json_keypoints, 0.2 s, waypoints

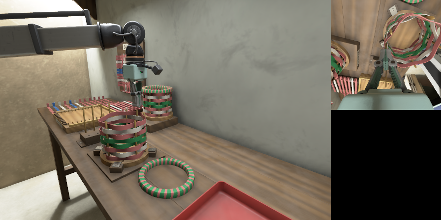R 691 -381 181, 0 0 -100, -95 -31 0, 0. Base. Camera 364 -893 327, 65 71 -28, 74 -67 0
{"arm": {"points": [690.6, -380.8, 300.6, 700.0, -377.8, 180.5, 681.0, -384.0, 180.6]}, "base": [0.0, 0.0, 0.000]}

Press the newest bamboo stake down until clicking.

{"arm": {"points": [690.6, -380.9, 295.6, 700.0, -377.8, 175.6, 681.0, -384.0, 175.6]}, "base": [-0.1, 0.0, 0.000]}
